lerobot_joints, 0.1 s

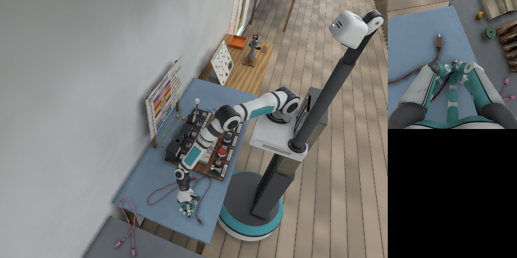R joints -48 81 70 62 42 -20, 363 556 844, -37 47 -80, 92 33 -23, 7, tips 0 -11 145, 11 -4 145, 6 8 145, -6 11 146, -12 -6 146. Torso joints 895. Base. Camera 182 1066 2196, 22 -62 -76, -93 -38 4
{"j1.pos": -47.9, "j2.pos": 80.8, "j3.pos": 69.6, "j4.pos": 62.2, "j5.pos": 41.6, "j6.pos": -20.3, "grip.pos": 4, "thumb_x.pos": 0.0, "thumb_y.pos": -10.9, "thumb_z.pos": 145.2, "index_x.pos": 10.8, "index_y.pos": -3.6, "index_z.pos": 144.7, "middle_x.pos": 6.4, "middle_y.pos": 8.3, "middle_z.pos": 145.2, "ring_x.pos": -5.9, "ring_y.pos": 11.2, "ring_z.pos": 146.1, "little_x.pos": -12.0, "little_y.pos": -6.1, "little_z.pos": 145.7, "t1.pos": 895.5, "forward.pos": 0.0, "left.pos": 0.0, "turn_left.pos": 0.0}

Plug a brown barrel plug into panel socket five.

{"j1.pos": -51.0, "j2.pos": 79.9, "j3.pos": 64.8, "j4.pos": 40.4, "j5.pos": 42.5, "j6.pos": -4.7, "grip.pos": 0, "thumb_x.pos": 0.0, "thumb_y.pos": -7.9, "thumb_z.pos": 143.7, "index_x.pos": 6.6, "index_y.pos": -1.6, "index_z.pos": 142.4, "middle_x.pos": 3.3, "middle_y.pos": 4.6, "middle_z.pos": 142.7, "ring_x.pos": -3.1, "ring_y.pos": 4.5, "ring_z.pos": 142.6, "little_x.pos": -6.1, "little_y.pos": -2.0, "little_z.pos": 142.4, "t1.pos": 895.5, "forward.pos": 0.0, "left.pos": 0.0, "turn_left.pos": 0.0}
